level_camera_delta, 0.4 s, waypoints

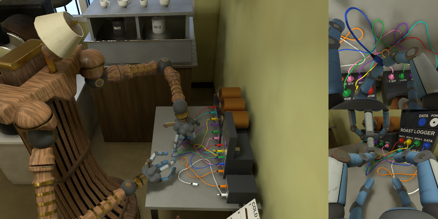R -26 1217 993, 76 7 65, 43 70 -57, 76, tips 0 -48 179, 48 0 179, 0 48 179, -48 0 179. L 86 1188 1156, 15 98 16, -74 0 67, 6, tips 0 12 163, 116 0 177, 0 -13 163, -117 0 177. Base. Camera 1328, -3 64 77, 100 5 0

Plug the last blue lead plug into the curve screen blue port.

R488514528501486498501t500500500i500501500m501500500r500500500 L500506500500501500494t500476476i501500499m500536461r500500500 B500500500
